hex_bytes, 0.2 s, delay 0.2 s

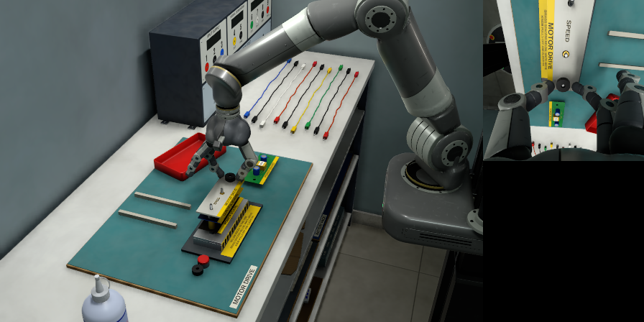R -39 837 1211, 0 100 0, -95 0 32, 32, tips 0 -29 176, 30 103 173, 0 26 178, -30 112 168. Base. Camera 992, -1 55 83, 100 1 0

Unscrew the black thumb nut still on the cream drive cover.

7F4802801808804D62C7080080080080084E7C380080080080082D7D0800800800
